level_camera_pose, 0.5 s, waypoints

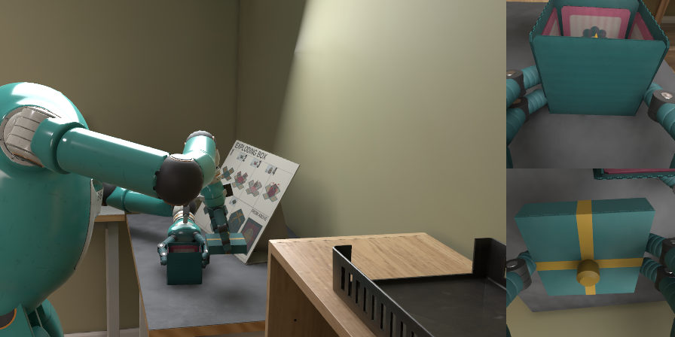R -53 476 1442, 25 97 5, -16 -1 99, 85, tips 0 -54 146, 12 49 147, -12 49 147. L -155 560 1516, 12 34 -93, -99 0 -13, 80, tips 0 52 146, 12 -44 147, -12 -45 147. Base. Camera 593, 1 20 98, 100 -3 0
R487619610525597505484499599085t500500500i500500500m500500500 L461640629512534407401500487080t500500500i500500500m500500500 B500500500

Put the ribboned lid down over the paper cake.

R462618619525597505486499599070t500507500i500494500m500494500 L461640629512534407401500487065t500486500i500513499m500510499
